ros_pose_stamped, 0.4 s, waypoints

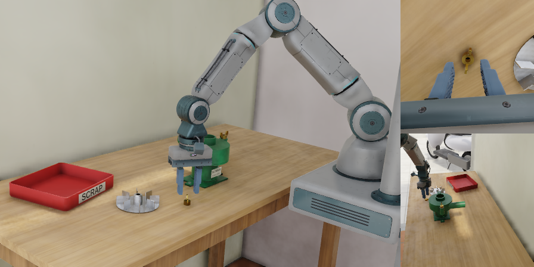R 391 382 45, 0 0 -100, 52 85 0, 36. Base. Camera -473 1437 574, 60 -76 -26, -77 -63 6
pose: {position: {x: 0.3911, y: 0.3823, z: 0.0446}, orientation: {x: 0.271, y: 0.962, z: 0.001, w: 0.001}}
gripper: {position: 0.0359}
base: {forward: 0.0000, left: 0.0000, turn_left: 0.000}

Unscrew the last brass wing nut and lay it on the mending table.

pose: {position: {x: 0.4230, y: 0.2887, z: 0.1443}, orientation: {x: 0.404, y: 0.915, z: 0.000, w: -0.002}}
